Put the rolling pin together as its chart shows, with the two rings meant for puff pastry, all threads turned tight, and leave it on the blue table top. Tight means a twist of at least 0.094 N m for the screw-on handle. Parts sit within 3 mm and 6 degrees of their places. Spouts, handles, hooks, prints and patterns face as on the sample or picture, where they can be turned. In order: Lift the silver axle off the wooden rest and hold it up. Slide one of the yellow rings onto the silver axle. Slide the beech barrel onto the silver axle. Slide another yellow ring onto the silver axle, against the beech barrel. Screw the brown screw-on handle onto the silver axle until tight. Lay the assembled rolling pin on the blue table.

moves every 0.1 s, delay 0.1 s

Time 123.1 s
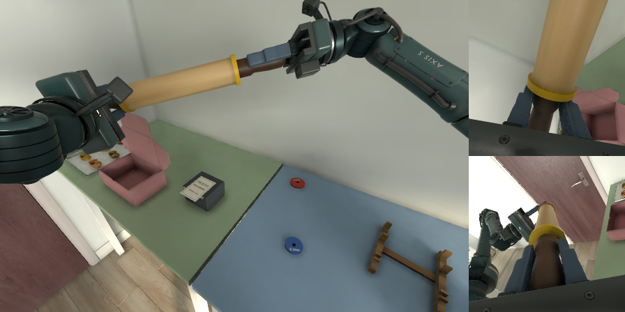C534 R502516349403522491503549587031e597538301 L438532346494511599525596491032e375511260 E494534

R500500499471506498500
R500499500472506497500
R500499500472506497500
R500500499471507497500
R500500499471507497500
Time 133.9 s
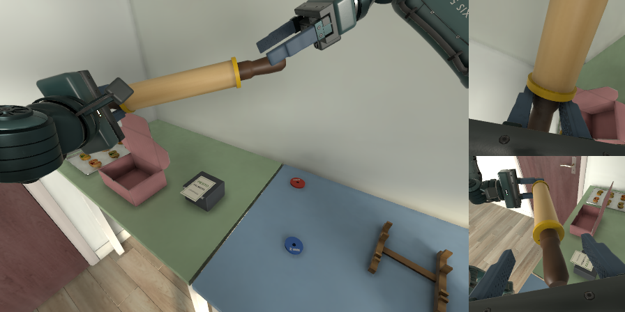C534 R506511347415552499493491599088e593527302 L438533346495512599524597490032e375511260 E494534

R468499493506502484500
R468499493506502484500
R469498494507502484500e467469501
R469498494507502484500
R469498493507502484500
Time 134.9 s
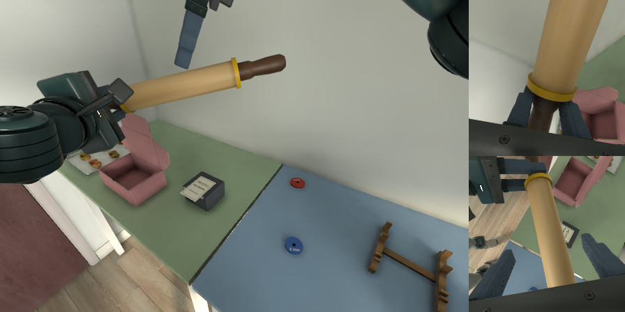C534 R473510340459589520489474596088e554499302 L438533346495512599524597490032e375511260 E494534

R486516502504501491500
R494525507503501494500
R501530510
R505530511
R505525509
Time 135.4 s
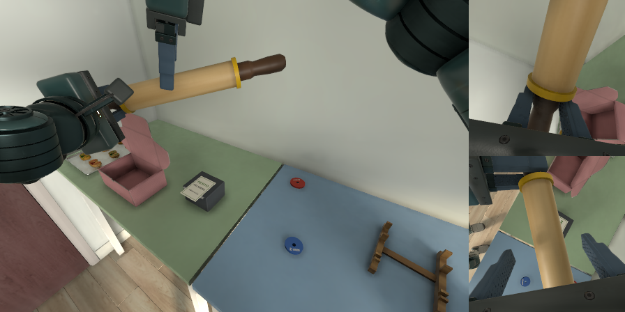C534 R467520343474593526487470594088e545499302 L438533346495512599524597490032e375511260 E494534

R503518505
R502511503
R501506501500500500460
R501503501500500500460
R501500500500500500460
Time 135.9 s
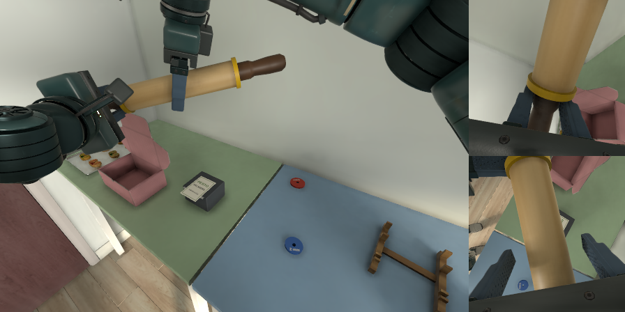C534 R468529346473593526487470594086e548503305 L438533346495512599524597490032e375511260 E494534

R501499499500500500460
R500499499500500500460
R500500499500500500460
R500500499500500500460
R500500499500500500490
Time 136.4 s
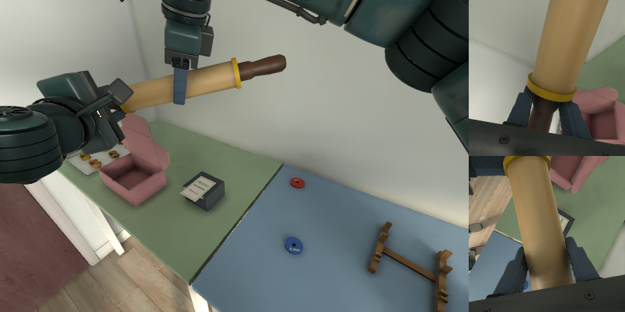C534 R468529346473593526487470594048e549503305 L438533346495512599524597490032e374511260 E494534

R500500499500500500490
R500500499500500500490
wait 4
L500499499500500499500
hold
hold
R500499500
L500499499500500499500
hold
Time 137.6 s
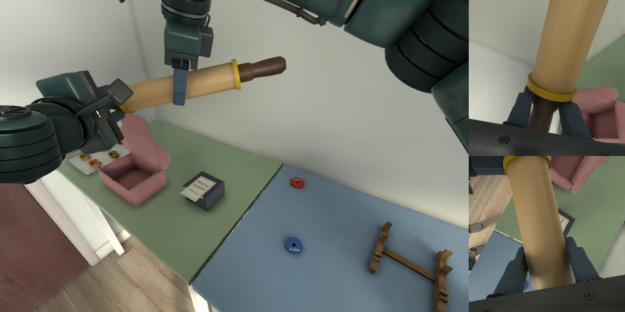C534 R468529346473593526487470594047e549504305 L438533346495512599523597489032e374511260 E494534

hold
hold
L500500500500500500540
L500500500500500500540
L500501500500500499540
L500501499500500499533
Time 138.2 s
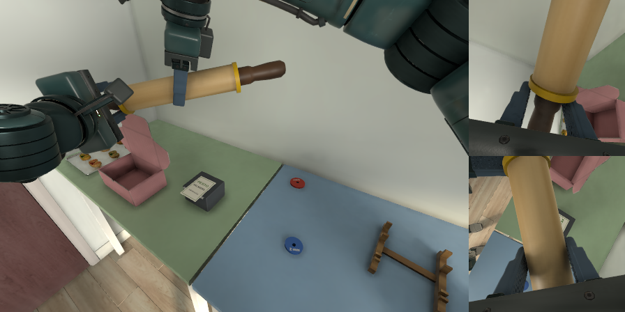C534 R468530346473593526487470595047e549504305 L438532346495512599522597489046e375511259 E494534

hold
hold
hold
hold
R500498500
R500499504
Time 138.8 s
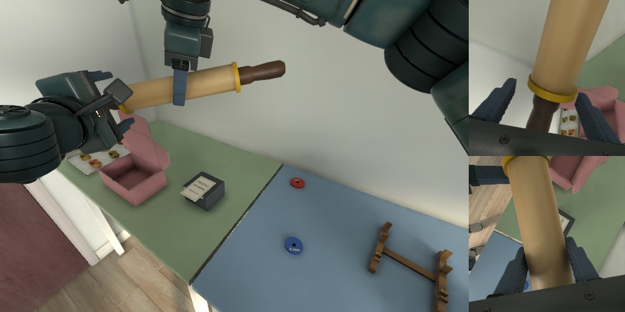C534 R468530346473593526487470594047e549504305 L438533345495512599523597489079e374511259 E494534

R500500510
R501502518500499499500
R503504524
R510510526499497500500
R518517525499495500500
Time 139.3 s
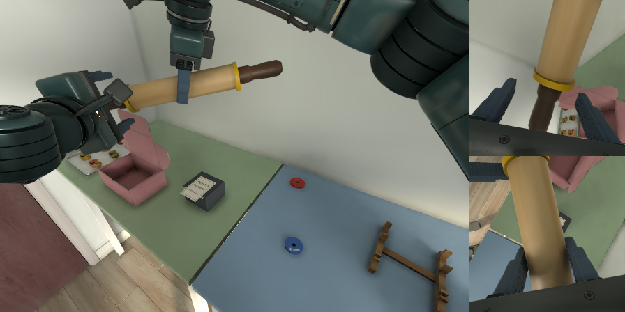C534 R469531353474593526486470594047e545506306 L438533345495512599523597489079e374511259 E494534

R528524521498493500500
R534529516497491500500
R536530511496490500500
R535529508496491500500
R536530507496491500500
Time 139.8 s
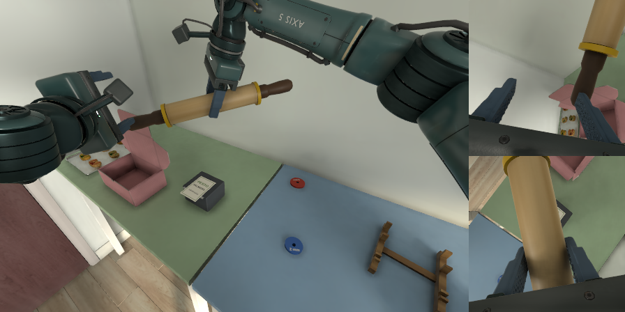C534 R483545364471594517472475593047e556516311 L438533345495512599522597489079e374511259 E494534

R538532506496490500500
R540532505496489499500
R540532503496490499500
R540532501496490500500
R540532500496490500500
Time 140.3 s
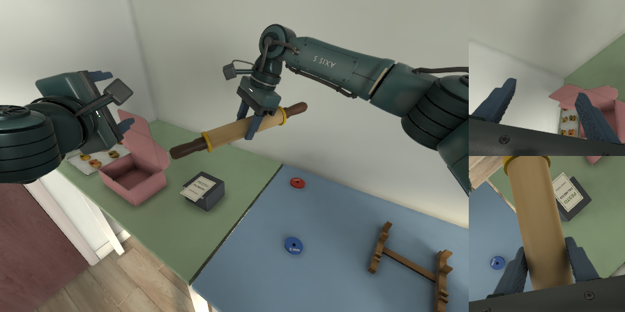C534 R503563367469595504455482587047e571528312 L438533345495512599523597489079e374511259 E494534

R540531498496490499500
R540532496496490499500
R540532495496490500500
R541532494496490500500
R541531492496490499500
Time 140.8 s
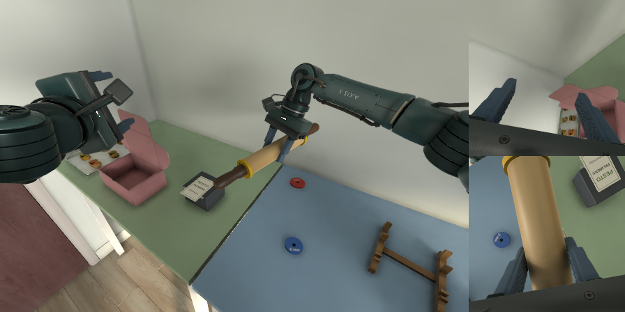C534 R525582366470595491439488578047e583538309 L438533345495512599523597489079e374511259 E494534

R541531490496490499500e518511490
R541531488496490500500e518510490
R541531487496490500500
R541532485496490499500
R541531484497490499500
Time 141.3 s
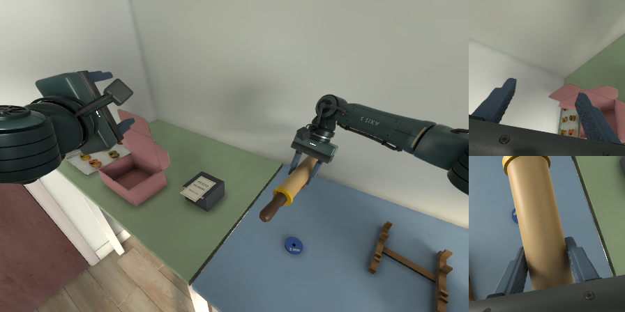C534 R547600360473594478425494565047e593546304 L438533346495512599522597489079e374511259 E494534

R540530483497490500500
R539529482496490500500
R538528482496491499500
R535527482497492499500
R530527484497493500500
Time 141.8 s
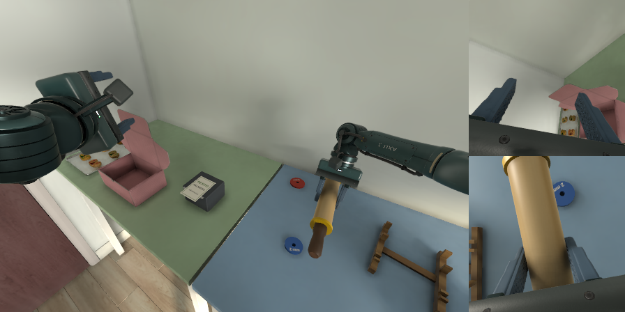C534 R568617351479592467414498550047e600553298 L438533345495512599522597489079e374511259 E494534

R523529487498494500500
R514530492 L500500500
R507529496499499500500
R502526499
R500522500
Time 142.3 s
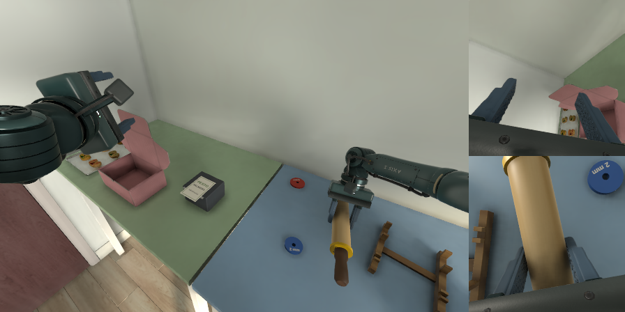C534 R579634345482591462410499543047e601559296 L438533346495512599522597489079e374511260 E494534

R500515500501500499500
R500508500
R500502501
hold
R500498500
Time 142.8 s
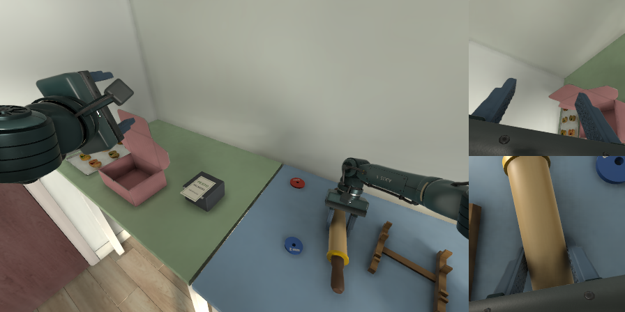C534 R579642345482591463409500542047e598563297 L438533346495512599522597489079e374511260 E494534

hold
hold
hold
R500497500
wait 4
R499500500
R499502500
R500503500
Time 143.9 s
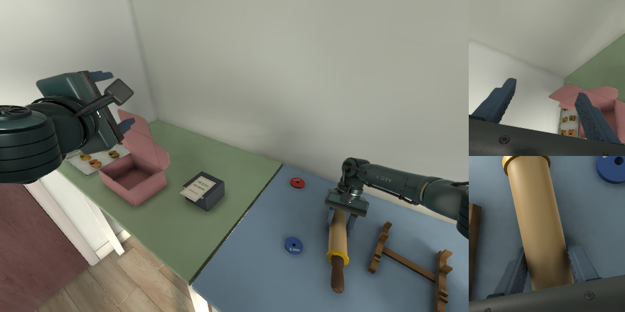C534 R579642345482591463410500543047e598563297 L438533346495512599522597489079e374511260 E494534

R500503500
R500504500
R500504500
R500504499
R500505499
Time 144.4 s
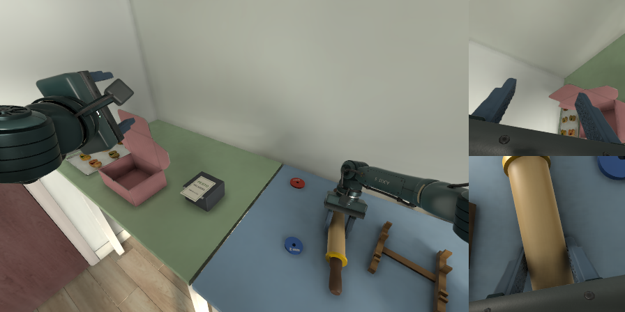C534 R579644346482591463410500543047e597565297 L438533346495512599523597489079e374511260 E494534

R500507499
R500500500
hold
hold
hold
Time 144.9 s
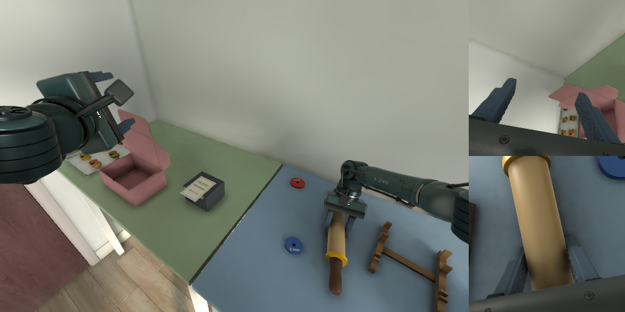C534 R579644346482591463410500543047e597565297 L438533346495512599522597489079e374511260 E494534

hold
hold
R500500499499500500534
hold
hold
hold
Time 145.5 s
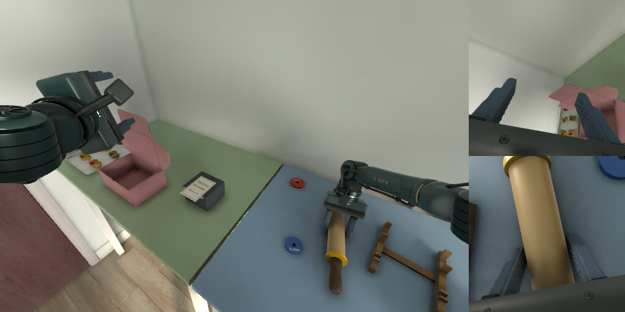C534 R579644346483591462410500543060e597565298 L438533346495512599523597489079e374511260 E494534

hold
hold
R500499500
R500494500
R500487500
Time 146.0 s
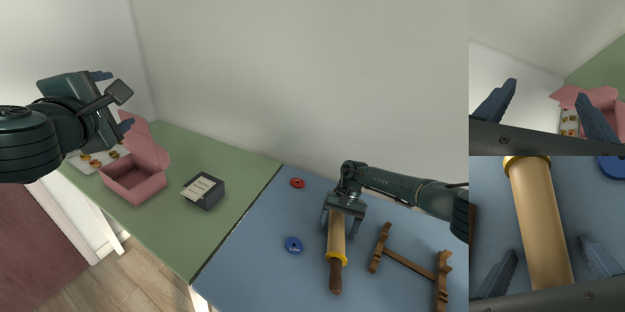C534 R579644346482591462410500543081e597565298 L438533346495512599523597489079e374511260 E494534

R500478500
R500469500
R500459500
R500454500
R500454500
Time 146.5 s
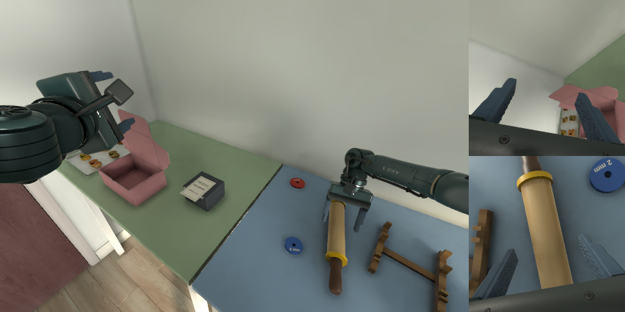C534 R579630346482591462410500543081e602558296 L438533346495512599523597489079e374511260 E494534

R500459500
R500471500
R500483500
R500493500
R500498500
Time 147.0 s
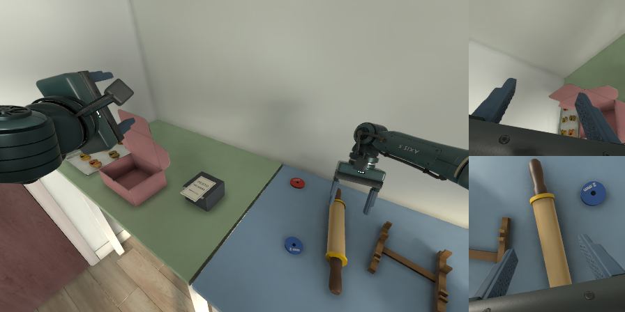C534 R579612346482591462409500542081e605551294 L438533346495512599523597489079e374511260 E494534

hold
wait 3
R500502500
R500503500
hold
hold
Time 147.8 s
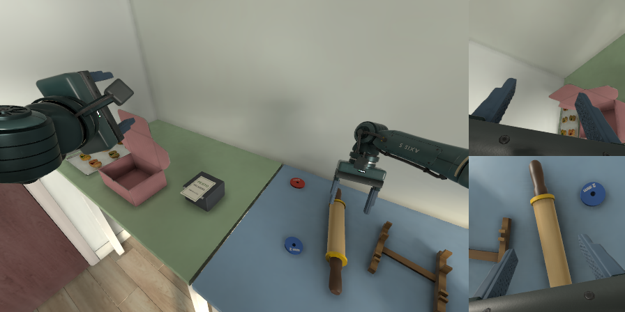C534 R579612346482591462409500543081e605551294 L438533346495512599523597489079e374511260 E494534

hold
hold
hold
hold
hold
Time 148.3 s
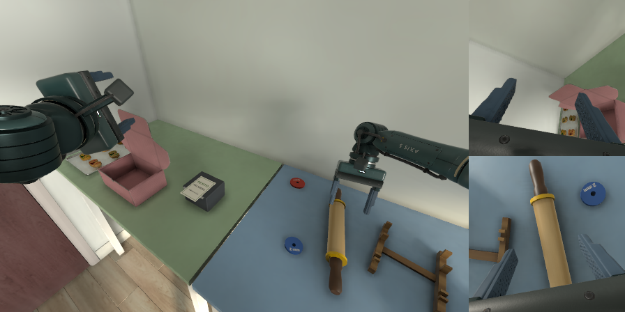C534 R579612346482591462409500543081e605551294 L438533346495512599523597489079e374511260 E494534

hold
hold
hold
hold
hold
